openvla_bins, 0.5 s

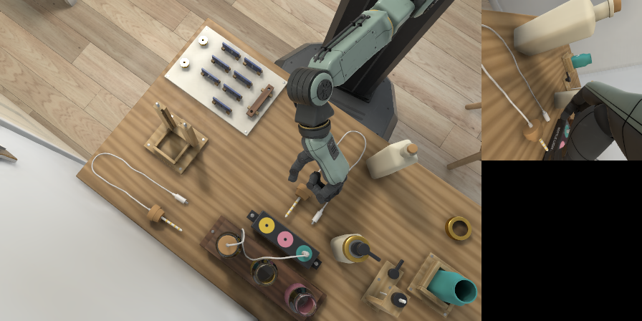R 160 62 950, -36 62 70, 80 59 -12, 41, tips 19 14 149, 19 96 150, 8 52 89, -13 48 80. Camera 1032, 0 -19 -98

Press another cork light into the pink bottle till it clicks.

129 128 134 128 128 128 78 128 128 128 128 128 128 128 128 128 128 128 128
